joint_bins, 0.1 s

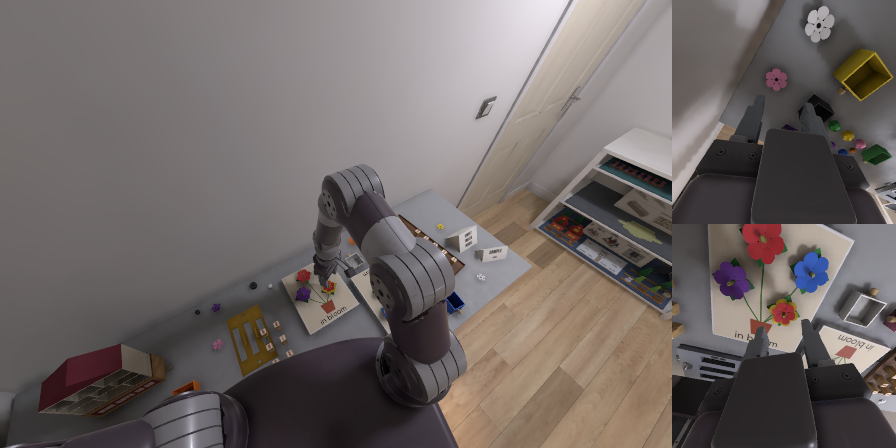R joints -12 31 36 96 1 17 -33, 402 -114 112, -1 0 -100, 70 -72 -1, 49. L joints 95 54 28 54 0 43 -54, 15 690 100, 0 0 -100, 66 -75 0, 53. Torso joints 816. Base. Head -17 50. Camera 14 -20 868, 62 -19 -76, -30 -96 0

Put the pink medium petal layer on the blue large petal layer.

128 128 128 128 128 128 128 132 129 134 127 124 127 126 137 145 128 128 128 128 128 128
